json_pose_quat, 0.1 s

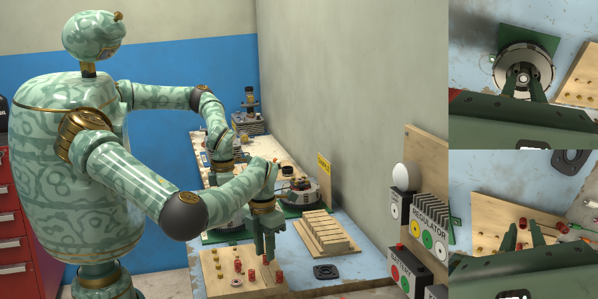R 449 -244 894, 1 1 -100, 49 -87 0, 27. L 390 0 915, 0 0 -100, -1 -100 0, 26. Base. Camera 242 -1300 1519, 11 94 -31, 99 -14 -7
{"right": {"position": [0.449, -0.244, 0.894], "rotation": [0.002, -0.967, -0.256, -0.004], "gripper": 0.027}, "left": {"position": [0.390, 0.000, 0.915], "rotation": [0.001, 1.000, -0.006, 0.000], "gripper": 0.026}, "base": [0.000, 0.000, 0.000]}

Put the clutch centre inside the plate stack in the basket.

{"left": {"rotation": [0.001, 1.000, -0.009, 0.000], "gripper": 0.036}}
